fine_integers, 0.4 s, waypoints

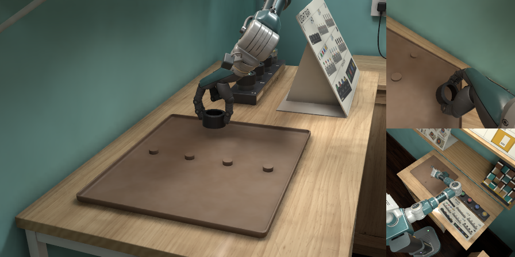R 430 -545 57, 1 -1 -100, 8 -100 1, 51, tips 15 13 124, 24 79 126, 6 78 125, -10 42 56, -22 42 51. Base. Camera 1321 112 494, -71 -58 -39, -62 78 -3
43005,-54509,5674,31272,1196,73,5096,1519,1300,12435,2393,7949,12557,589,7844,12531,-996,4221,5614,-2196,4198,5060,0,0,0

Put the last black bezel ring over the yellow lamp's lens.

33257,-57438,11439,31173,-3545,40,3621,1613,3595,12039,2278,6820,12429,586,6710,12289,-1042,4165,5690,-2130,4115,5093,0,-2,-2
